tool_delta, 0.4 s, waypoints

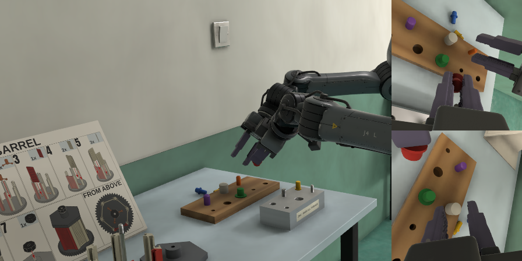R 98 370 1300, -62 69 -37, -77 -64 9, 29. L 135 342 1203, -38 67 64, 49 -43 75, 13. Base. Camera 490, -2 21 98, 100 7 0

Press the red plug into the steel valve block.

R482500497494461455500 L454492478515480534487 B500500500
